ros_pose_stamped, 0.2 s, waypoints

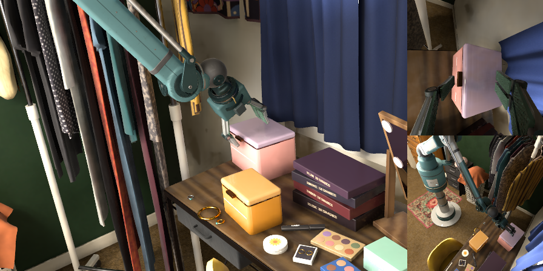R 838 713 912, 21 53 -82, 70 50 50, 112. Camera 1059 -749 1560, -23 89 -40, 97 19 -12
pose: {position: {x: 0.8379, y: 0.7134, z: 0.9116}, orientation: {x: -0.400, y: -0.867, z: -0.296, w: 0.017}}
gripper: {position: 0.1120}

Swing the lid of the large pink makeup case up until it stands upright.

pose: {position: {x: 0.8435, y: 0.7199, z: 0.8996}, orientation: {x: -0.400, y: -0.867, z: -0.297, w: 0.016}}
